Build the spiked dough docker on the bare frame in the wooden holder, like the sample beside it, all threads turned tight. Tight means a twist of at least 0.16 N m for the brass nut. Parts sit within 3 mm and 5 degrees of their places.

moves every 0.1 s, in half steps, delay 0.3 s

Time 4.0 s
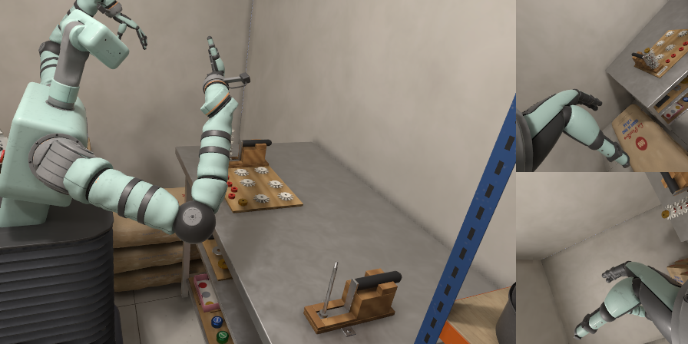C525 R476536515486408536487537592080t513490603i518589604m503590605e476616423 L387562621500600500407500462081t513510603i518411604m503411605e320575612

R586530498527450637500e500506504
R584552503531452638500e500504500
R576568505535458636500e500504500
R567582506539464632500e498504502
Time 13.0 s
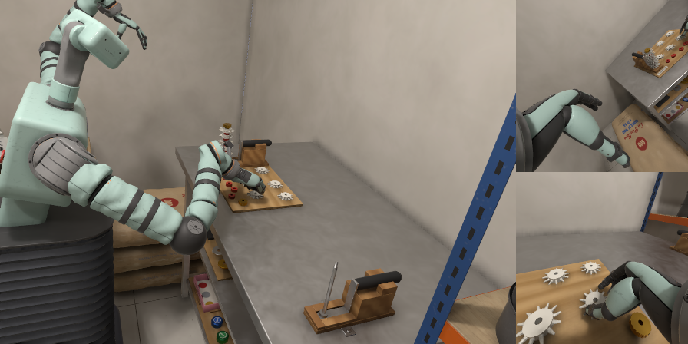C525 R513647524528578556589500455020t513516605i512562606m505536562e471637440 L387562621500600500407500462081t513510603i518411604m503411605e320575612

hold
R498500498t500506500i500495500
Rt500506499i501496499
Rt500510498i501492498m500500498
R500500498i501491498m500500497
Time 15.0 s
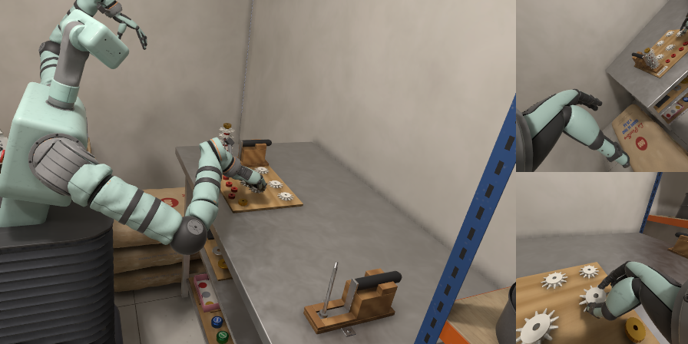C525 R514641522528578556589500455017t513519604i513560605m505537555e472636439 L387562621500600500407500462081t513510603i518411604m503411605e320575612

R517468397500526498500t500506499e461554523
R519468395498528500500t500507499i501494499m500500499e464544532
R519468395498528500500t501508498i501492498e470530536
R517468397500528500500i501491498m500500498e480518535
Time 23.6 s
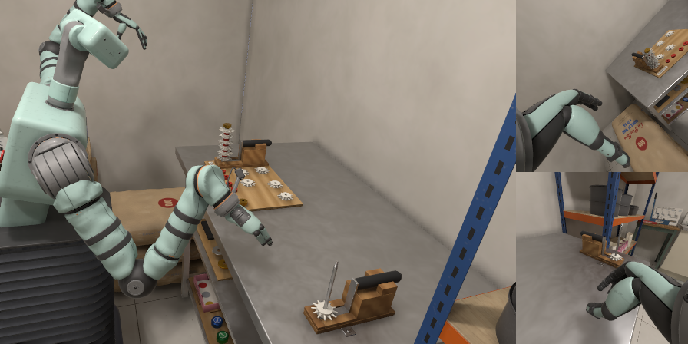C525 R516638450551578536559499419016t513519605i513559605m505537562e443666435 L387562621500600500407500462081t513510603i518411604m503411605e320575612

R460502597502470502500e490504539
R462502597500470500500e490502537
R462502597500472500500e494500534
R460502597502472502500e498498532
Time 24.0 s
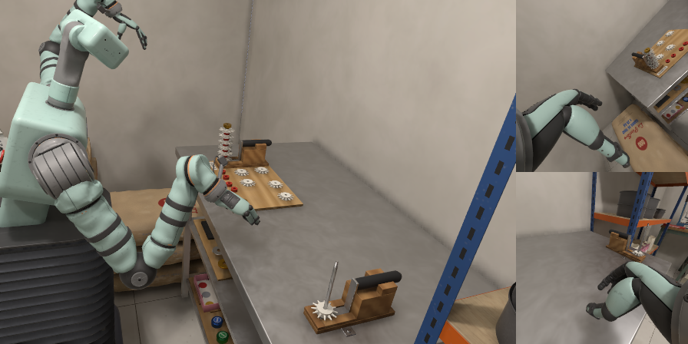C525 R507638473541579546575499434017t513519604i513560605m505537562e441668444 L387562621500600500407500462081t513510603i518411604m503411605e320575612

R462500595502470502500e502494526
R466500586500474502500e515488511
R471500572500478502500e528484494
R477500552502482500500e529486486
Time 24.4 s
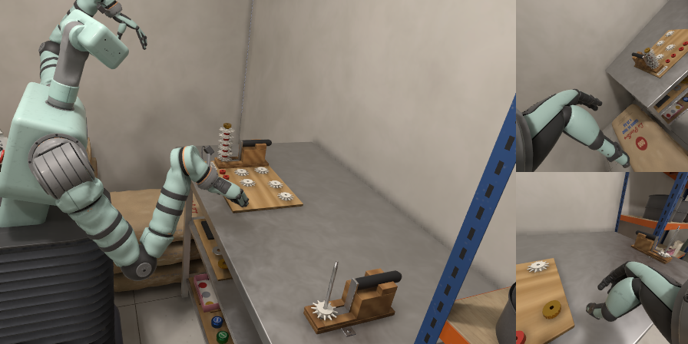C525 R499639492532579552586499449017t513519604i513560605m505537562e440668450 L387562621500600500407500462081t513510603i518411604m503411605e320575612

R486500531502488500500e520490493
R493498512e510494497
hold
R498496498
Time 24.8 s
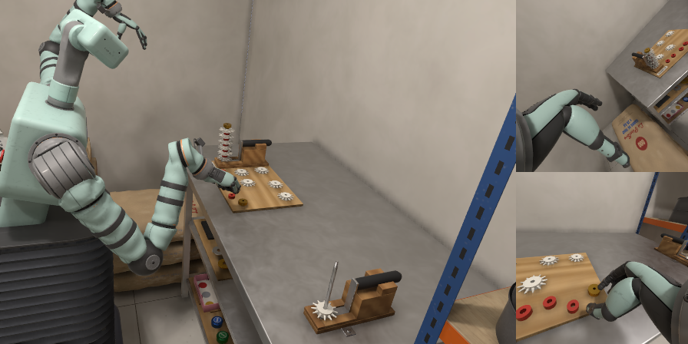C525 R492640509522579557593499464017t513519604i513560605m505537562e444665451 L387562621500600500407500462081t513510603i518411604m503411605e320575612

hold
hold
hold
hold
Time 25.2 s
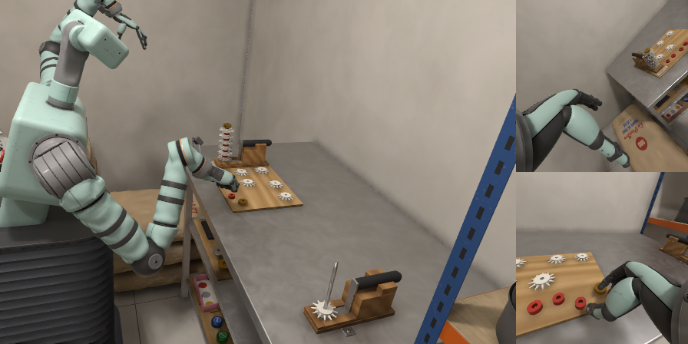C525 R492640511521579557594500466017t513519604i513560605m505537562e445665451 L387562621500600500407500462081t513510603i518411604m503411605e320575612

R505508514
R510520527
R512524527
R510522523
R505518516
R502516506
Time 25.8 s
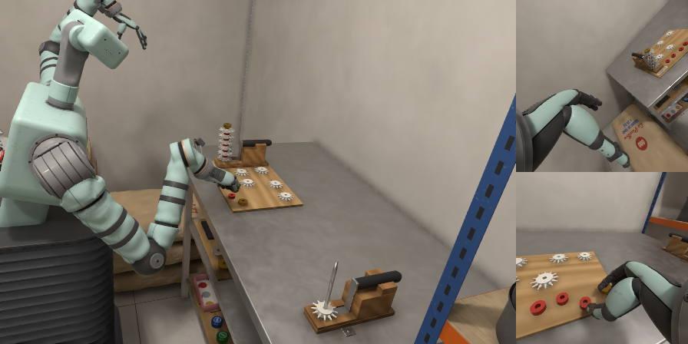C525 R493643515521579557594500466017t513519604i513560605m505537562e447664449 L387562621500600500407500462081t513510603i518411604m503411605e320575612

R500516500
R498514498
R498508498
hold
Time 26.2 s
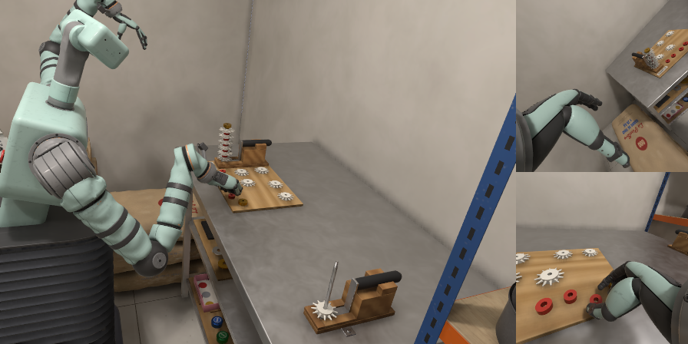C525 R495648518521579557594500466017t513519604i513560605m505537562e447664447 L387562621500600500407500462081t513510603i518411604m503411605e320575612

hold
Rt500502500i500499500
Rt500504500i500497500
hold
Rt499504500i499496500
Rt499503500i499496500
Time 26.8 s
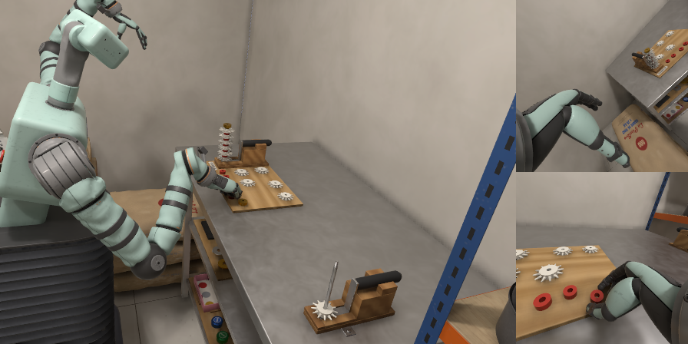C525 R495650518521579557594500466016t513519604i513560605m505537562e447664446 L387562621500600500407500462081t513510603i518411604m503411605e320575612

Rt500503500i500496500
Rt500503500i500496500
Rt500499500i500499500
Rt500503499i501496499m500500499
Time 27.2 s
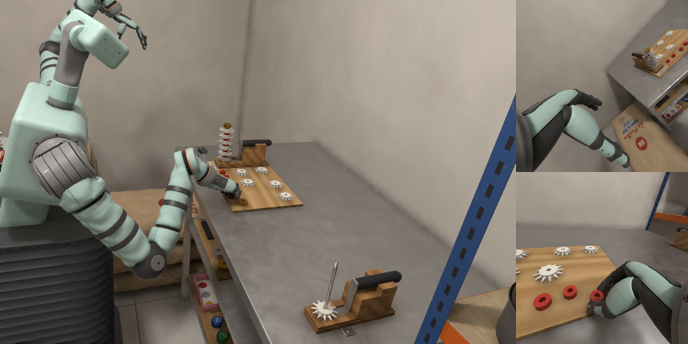C525 R495650518521579557594500466010t513523604i513556605m505537562e447664446 L387562621500600500407500462081t513510603i518411604m503411605e320575612

Rt500506498i501493498m500500497
Ri501494498
Rt501507498i501494498m500500497
Rt500504499i500496499m500500497
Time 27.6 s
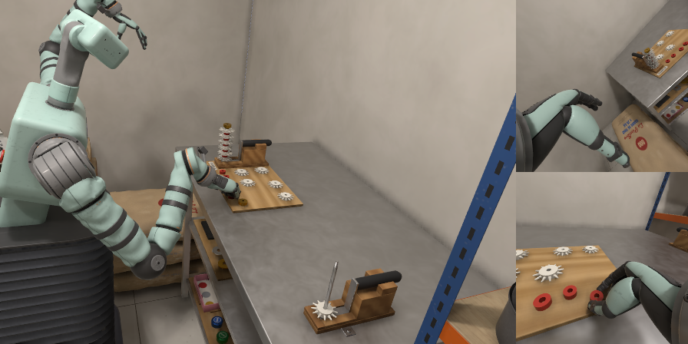C525 R495650518521579557594500466009t513524604i513554605m505537562e447664446 L387562621500600500407500462081t513510603i518411604m503411605e320575612

Rt500503500i500498500
Rm500500498
hold
R500492498i500496499e508494499
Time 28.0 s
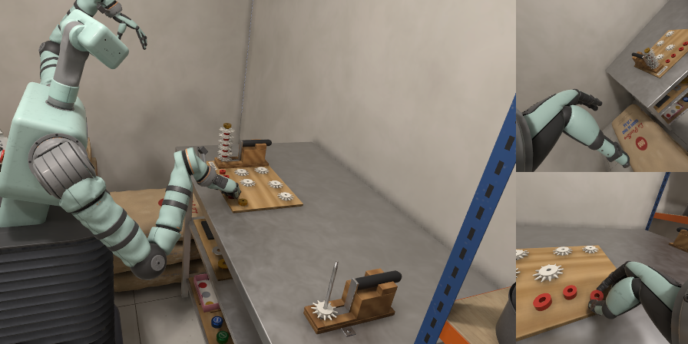C525 R495650518521579557594500466008t513524604i513554605m506537558e447664446 L387562621500600500407500462081t513510603i518411604m503411605e320575612

R500484496
R499464492
R503446484
R513444459500506500500e507492522
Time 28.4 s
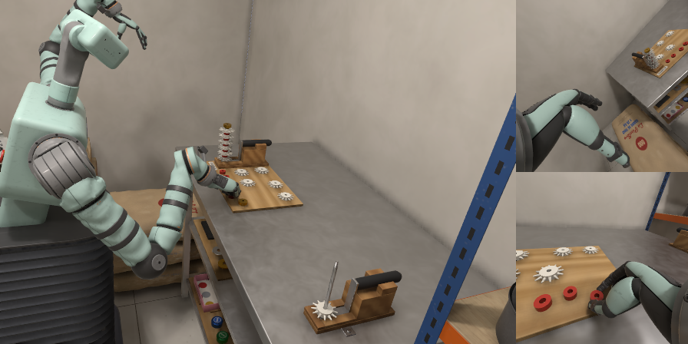C525 R495649518521579557594500466009t513524604i513554605m506537557e447663447 L387562621500600500407500462081t513510603i518411604m503411605e320575612

R524450430500512500500e506494506
R530460414500514500500e505498492
R534468408500514500500t501505499i501495499e507498484
R534470406498514500500t501506499e509496481
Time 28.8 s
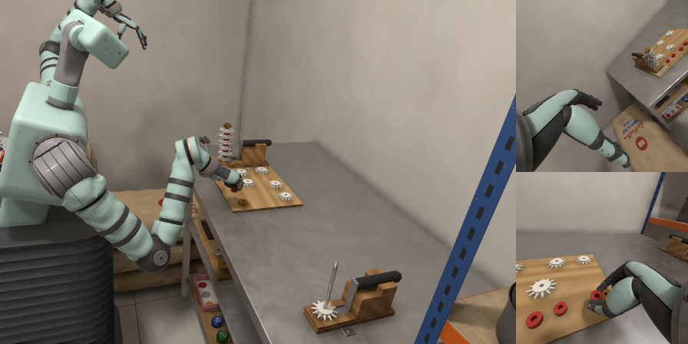C525 R497639512523579557593500463009t513524604i513554605m506537557e448662451 L387562621500600500407500462081t513510603i518411604m503411605e320575612

R532470406498514500500i501494499m500500499e511494481
R532470406500516500500t501507498i501493498e513492481
R534470406500516500500t500508498i501492498m500500498e517488479
R534470406498514498500e521486477
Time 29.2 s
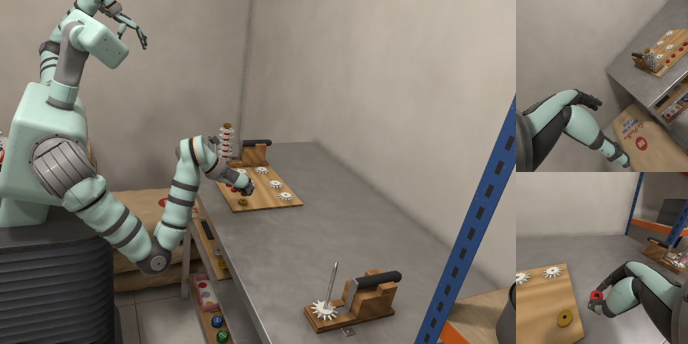C525 R505632492528579554589500454008t513525604i513554605m506537557e449662449 L388562621500600500407500462081t513510603i518411604m503411605e320575612

R534470406498514498500i501492498m500501498e522484474
R534470408500516500500t501508498e524480470
R532468408500516500500e526476462
R532468406500516500500
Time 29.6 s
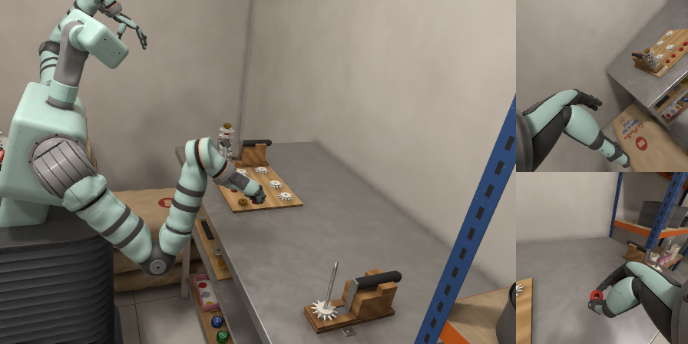C525 R514625468534579550583500444008t513525604i513553605m506537555e454659444 L387562621500600500407500462081t513510603i518411604m503411605e320575612

R532470406500514498500t501507498i501493498
R532470406498514498500t501508498i501492498
R532470406498516500500t501507498i501493498e518468441
R532468408500516500500i501492498
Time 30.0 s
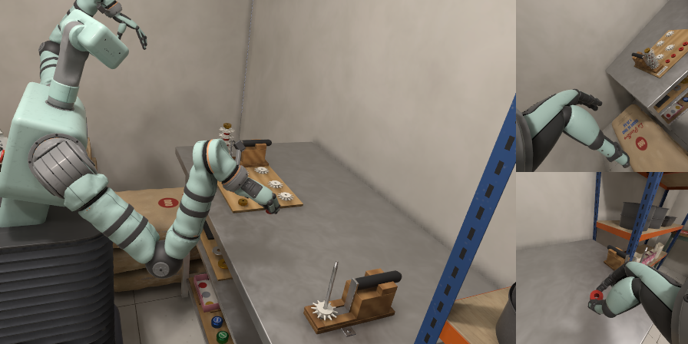C525 R521619448539579547576501435008t513525604i513553605m506538554e459653435 L387562621500600500407500462081t513510603i518411604m503411605e320575612

R532468408500516498500t500508498
R532470408500518498500
R532474408500520498500
R532478408500516498500
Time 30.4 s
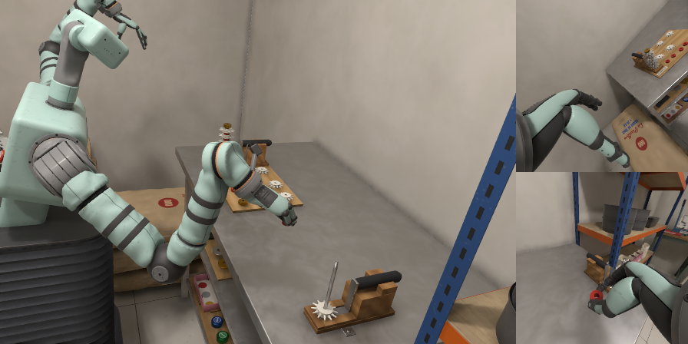C525 R529613427544580542568501427008t513525604i513553605m506538554e463645423 L387562621500600500407500462081t513510603i518411604m503411605e320575612

R532482408
R531488416498504500500
R525494426
R517498449500502498500
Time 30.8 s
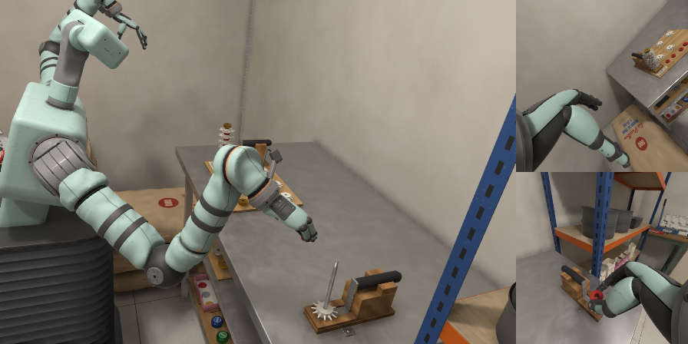C525 R537608407548579537561501420008t513525604i513553606m506538554e464638412 L388562621500600500407500462081t513510603i518411604m503411605e320575612

R510500469
R505498486t501507499i501493498
R500498496t501504499i501495499m500499501
Rm500499502
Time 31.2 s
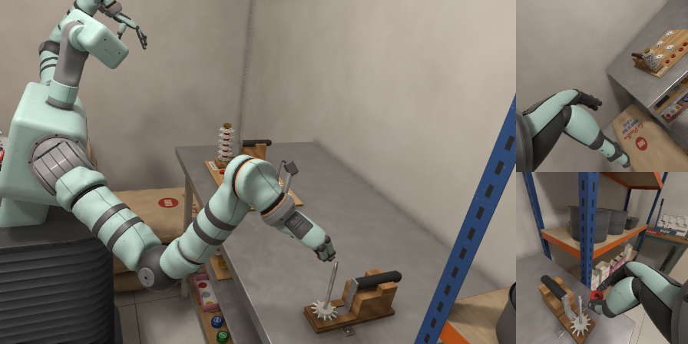C525 R542608395549579537559501420008t513525604i513553606m506538554e463633405 L388562620500600500407500462081t513510603i518411604m503411605e320575612

hold
Rm500500502
hold
hold
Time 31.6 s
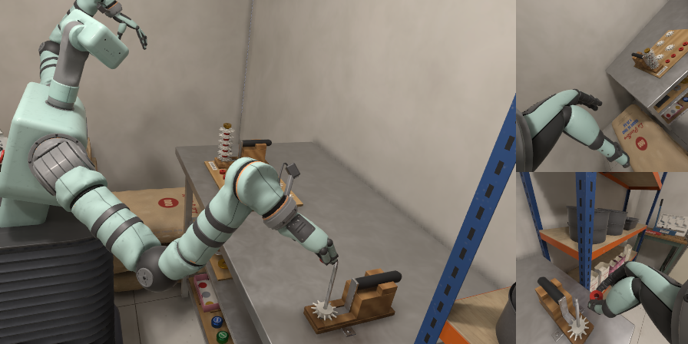C525 R542608394549579536559500419008t513524604i513554606m506537555e463633405 L388562621500600500407500462081t513510603i518411604m503411605e320575612

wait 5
R498498502
hold
R498496500
hold
hold
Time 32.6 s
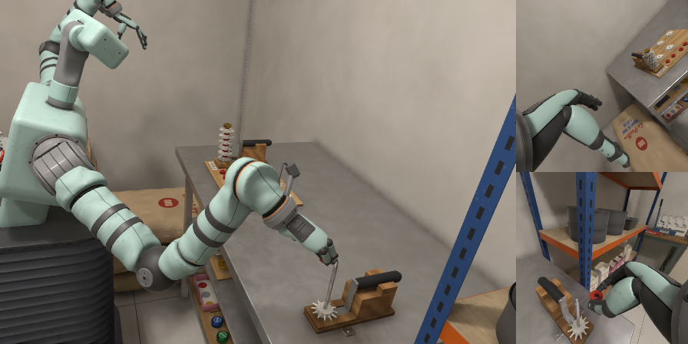C525 R542608395549579536559500419008t513524604i513554606m506537556e463633405 L388562621500600500407500462081t513510603i518411604m503411605e320575612

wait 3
R509498507
R521498515
R527498520
R525500520
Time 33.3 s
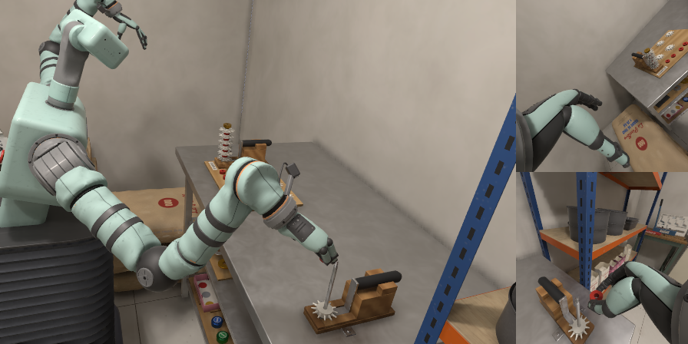C525 R543608395549579536559500419008t513524604i513554606m506537556e463633405 L387562621500600500407500462081t513510603i518411604m503411605e320575612

R519506517
R513510511e498502498
R504512504
R500512500
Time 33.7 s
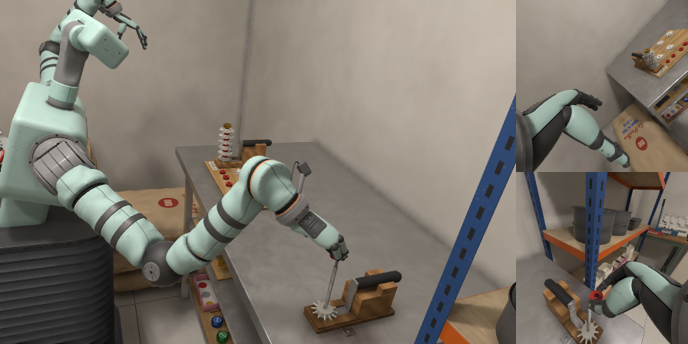C525 R549609400549579536559500419008t513524604i513554606m506537556e465631407 L388562621500600500407500462081t513510603i518411604m503411605e320575612

R498514498
R498514500
R498512500
R498512498
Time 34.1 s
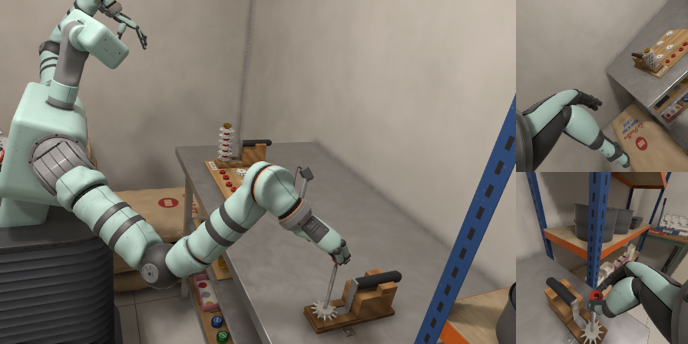C525 R550613400549579536559500419008t513524604i513554606m506537556e463633406 L388562621500600500407500462081t513510603i518411604m503411605e320575612

R496514498
R496520500
R498538500
R498556498
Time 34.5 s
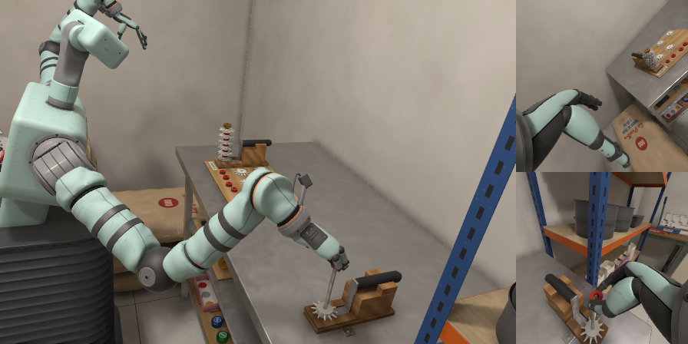C525 R549617400549579536559500419008t513524604i513554606m506537556e462636406 L388562621500600500407500462081t513510603i518411604m503411605e320575612

R498570498
R498578498
R498570498
R498556500
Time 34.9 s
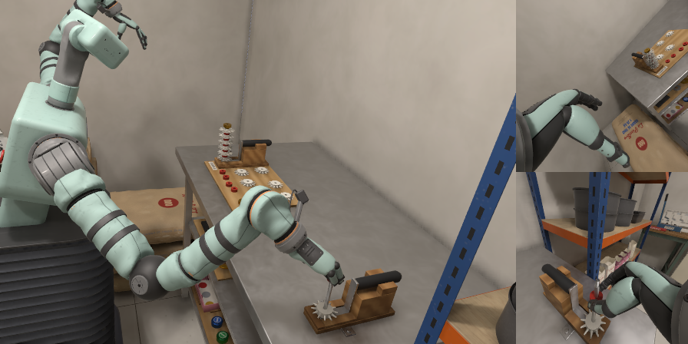C525 R549629400549579536559500419008t513524604i513554606m506537556e457643406 L388562621500600500407500462081t513510603i518411604m503411605e320575612

R498538500
R498522500t500504499i500496499
R498508498t500501500i500499500
R498500498t500499500i500501500
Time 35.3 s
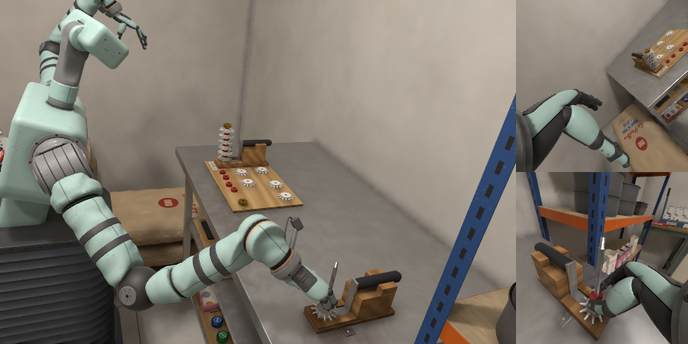C525 R549641400549579536559500419008t513524604i513553606m506537556e452648405 L388562621500600500407500462081t513510603i518411604m503411605e320575612

Rt500499500i500502500
Rt500498500i500502500
Rt500497500i500503500
Rt500494500i500507500m500500501
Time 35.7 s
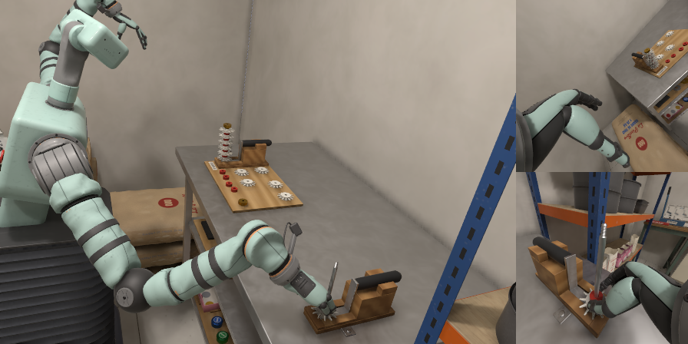C525 R549644400549579536559500419010t513523605i513555606m506537556e451650405 L387562621500600500407500462081t513510603i518411604m503411605e320575612

Ri500508500m500499503
Ri500505500m500499504
Ri500501500m500500504
hold
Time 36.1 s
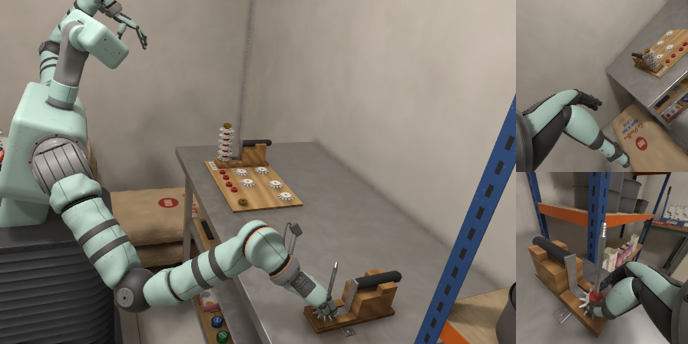C525 R549644400549579536559500419016t513519605i513559606m506537557e451650405 L388562621500600500407500462081t513510603i518411604m503411605e320575612

Rm500500502
hold
Rt499500500
hold
R496494498
R488478493
R475460488
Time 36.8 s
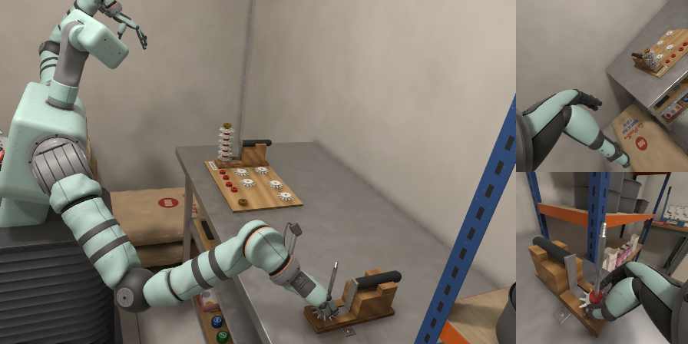C525 R549644400549579536559500419019t513517605i513562606m506536562e451650405 L388562621500600500407500462081t513510603i518411604m503411605e320575612

R456454501500498500500
R445460524500494500500e488510495
R462476557500488500500
R483494585502480500500
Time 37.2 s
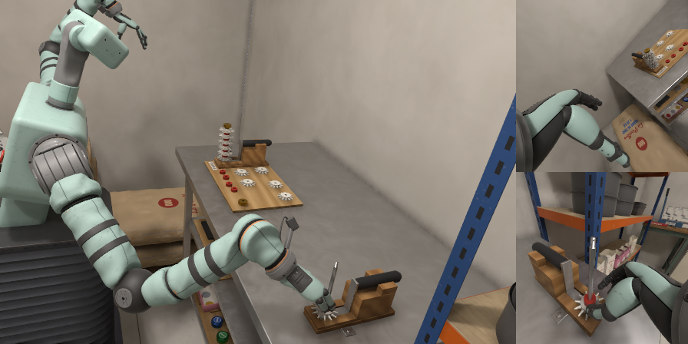C525 R546638399549579536559500420019t512517605i513562606m506536562e451649405 L388562621500600500407500462081t513510603i518411604m503411605e320575612

R494500601502480500500
R497502604502482500500
R497502604502482500500
R497502602502482500500
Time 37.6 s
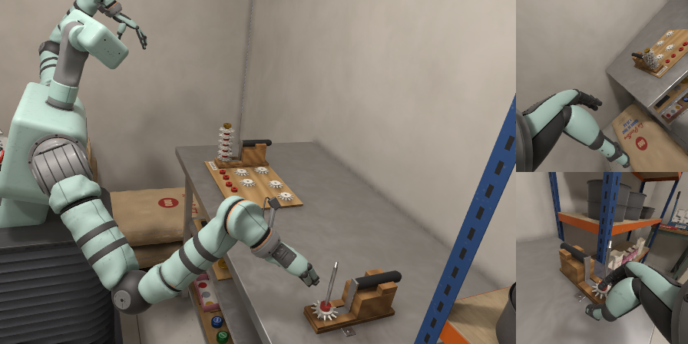C525 R539635416545579542568500427019t512517605i513562606m506536562e450653409 L388562621500600500407500462081t513510603i518411604m503411605e320575612

R497502602502482500500
R497502602502482498500
R497502602502482498500
R497502602504482500500
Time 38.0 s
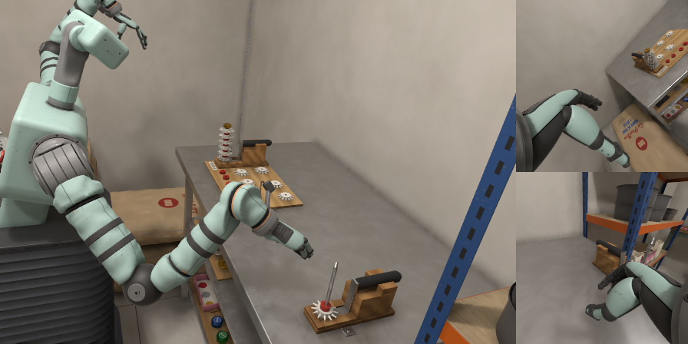C525 R538636440539579548578500437019t512517605i513562606m506536562e453655418 L388562621500600500407500462081t513510603i518411604m503411605e320575612

R497502602504482500500
R497502602502484500500
R496502600502484500500e515492541
R496502600502482498500
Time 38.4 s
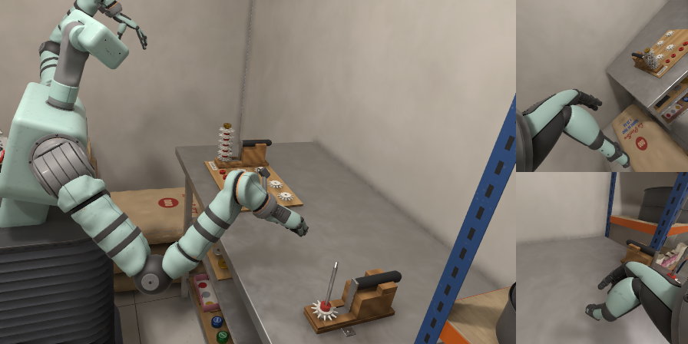C525 R538637463533578554585501448019t512517605i513562606m506536562e455656428 L388562621500600500407500462081t513510603i518411604m503411605e320575612

R496502600502482498500
R497502602502482500500
R497502602502484500500
R498502598502484498500
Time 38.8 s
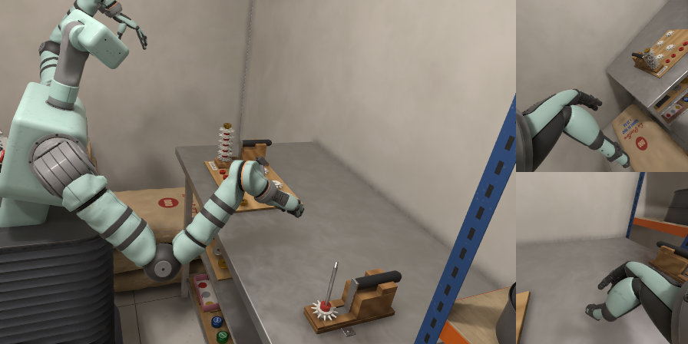C525 R537638487526577558591500459019t512517605i513562606m506536562e458654438 L387562621500600500407500462081t513510603i518411604m503411605e320575612

R498500588502484498500
R497500574502486500500
R497498552502492500500
R498498532502494500500e507488512
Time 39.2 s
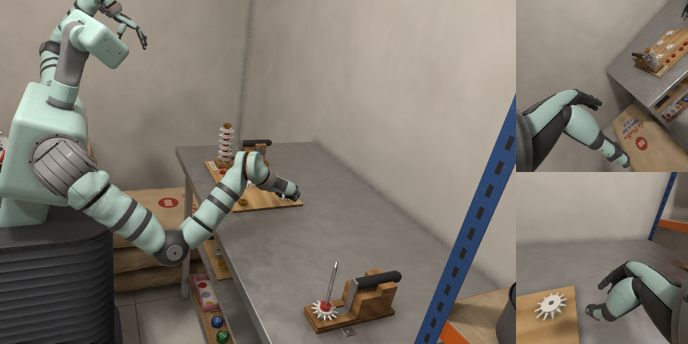C525 R537639509519577561596500471019t512517605i513562606m506536562e461651449 L387562621500600500407500462081t513510603i518411604m503411605e320575612

R499498514
hold
hold
R498496498
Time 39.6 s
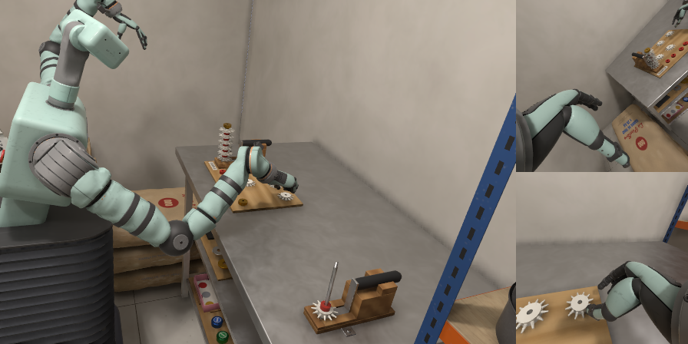C525 R536640518516576563597500476019t512517605i513562606m506536562e462648453 L387562621500600500407500462081t513510603i518411604m503411605e320575612

hold
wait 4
R500496494
hold
hold
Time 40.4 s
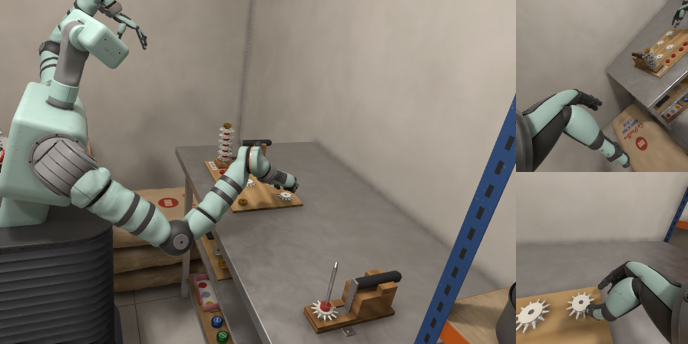C525 R536640518516576563597500476019t512517605i513562606m506536562e462648453 L387562621500600500407500462081t513510603i518411604m503411605e320575612

hold
R503508514
R508520530
R508522532
R506520526502502498500
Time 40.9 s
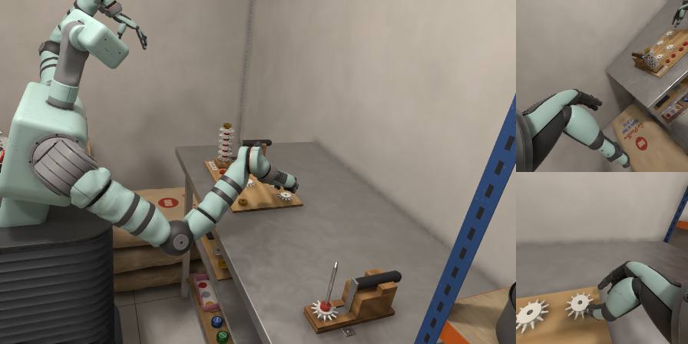C525 R537640518516576563597500476019t512517605i513562606m506536562e462648452 L387562621500600500407500462081t513510603i518411604m503411605e320575612

R503520514
R500518504
R498516500
R498514498
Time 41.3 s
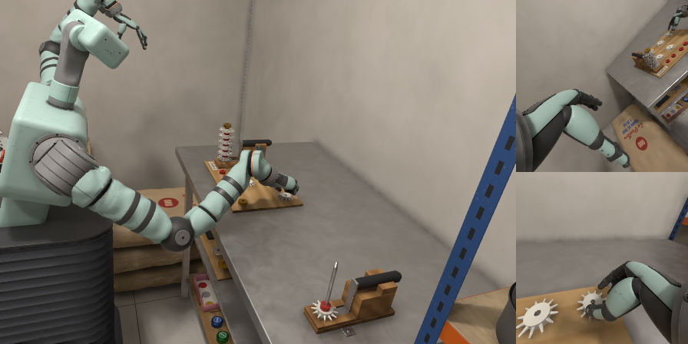C525 R539646525517576563597500475019t512517605i513562606m506536562e462648456 L387562621500600500407500462081t513510603i518411604m503411605e320575612

R500508498
hold
hold
Rt499503500i499496500
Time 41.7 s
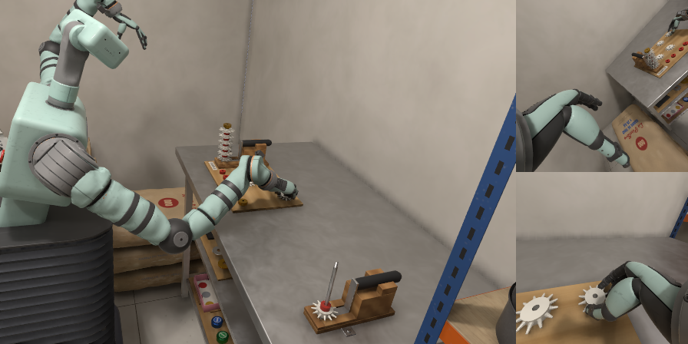C525 R539649525517576563597500475019t513517605i513562606m506536562e461649455 L387562621500600500407500462081t513510603i518411604m503411605e320575612

Rt499505500i499495500
R498500496
Rt499503499i500496499
Rt500506499i501492498m500500498
Rt500508498i501490497m500500497
hold
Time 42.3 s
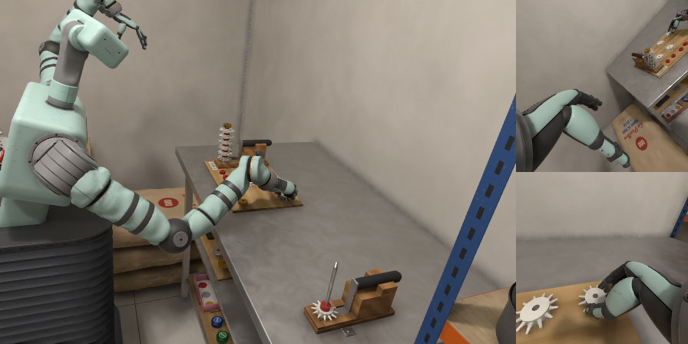C525 R538649525517576563597499475018t513518605i513560606m506536562e461649455 L387562621500600500407500462081t513510603i518411604m503411605e320575612

Ri501492498m500500497
Rm500500497
hold
Rm500500497
hold
R500498498
R500494498m500501498
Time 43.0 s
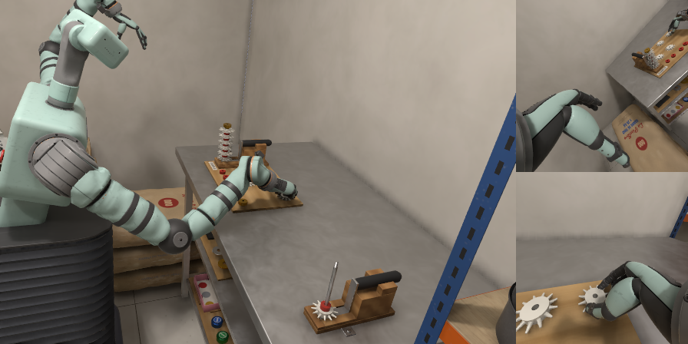C525 R538649525517576563597500475017t514518604i513558605m506536556e461649455 L387562621500600500407500462081t513510603i518411604m503411605e320575612

R500490498
R498480496t500506499i500495499
R497458488t500504500i500496500m500500501
R498440474m500500502
R500444444500508500500t500505499m500500503e513490481
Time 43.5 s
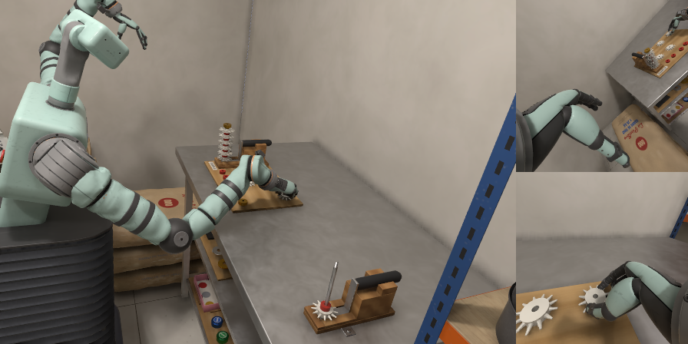C525 R539648525517576563597500475017t513518604i513558605m506537554e461649456 L388562621500600500407500462081t513510603i518411604m503411605e320575612

R501456416500516500500
R500462400500518500500
R499466396500518500500
R499468394500518502500t501506499i501494498
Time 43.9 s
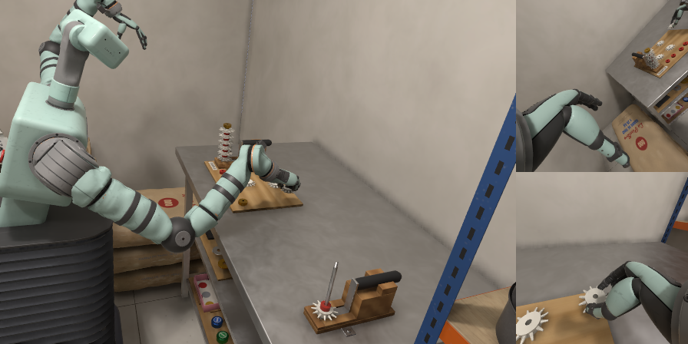C525 R539637514520576562595500469017t513518605i513559606m506537556e463648452 L387562621500600500407500462081t513510603i518411604m503411605e320575612

R499468394500518502500t501507499i501492498m500500499
R501468392498518500500t501508499e503500460
R501468392498518500500t500509498i501492498m500500498e503496458
R501468392500518500500m500500498e504496462
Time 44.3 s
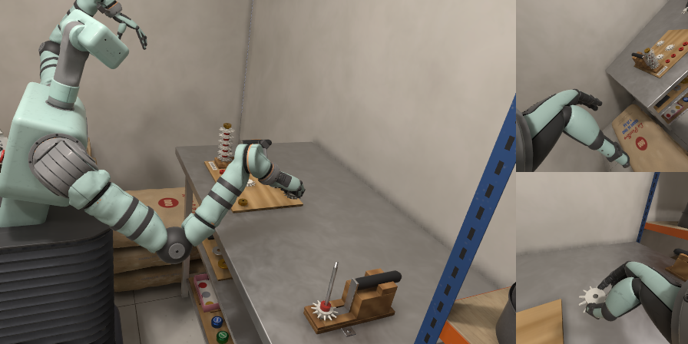C525 R539630491528575559590500457017t514518604i513559605m506537557e462650445 L387562621500600500407500462081t513510603i518411604m503411605e320575612

R499468394500518500500e504494466
R499470394500518500500e504492466
R501468394500518500500
R501468394498518500500
